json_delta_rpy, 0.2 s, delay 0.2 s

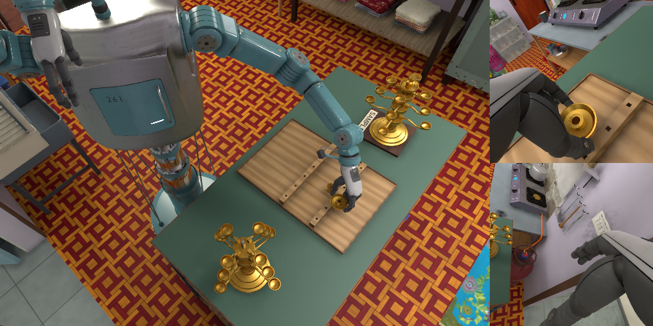R 287 -30 1455, 0 0 -100, 100 0 0, 96, tips 15 -12 123, 21 106 124, 4 106 125. L 393 579 894, 10 -29 -95, -94 -34 1, 35, tips 15 -12 124, 15 -79 125, 6 -44 67. Base. Camera 865 263 1939, -54 3 -84, 15 99 -7

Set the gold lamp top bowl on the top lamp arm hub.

{"left": {"position": {"x": 21.8, "y": -15.5, "z": 44.3}, "rotation": {"roll": 0.1, "pitch": 0.0, "yaw": -1.3}, "grip": 0.20, "middle": {"middle_x": 1.0, "middle_y": 0.0, "middle_z": -1.4}}}
